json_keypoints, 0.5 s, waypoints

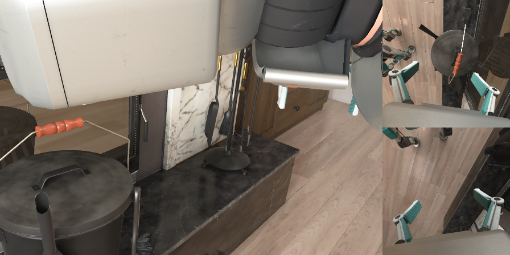R 545 102 453, 0 0 -100, 0 100 0, 144. L 379 591 510, 0 0 -100, 73 69 0, 144. Camera -263 374 751, 91 0 -41, 4 -100 9
{"right": {"points": [544.8, 102.1, 572.9, 544.7, 20.2, 452.9, 544.8, 184.1, 453.0]}, "left": {"points": [378.8, 591.3, 630.4, 438.6, 647.1, 510.3, 319.3, 534.9, 510.5]}}

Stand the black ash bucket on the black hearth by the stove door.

{"done": true}
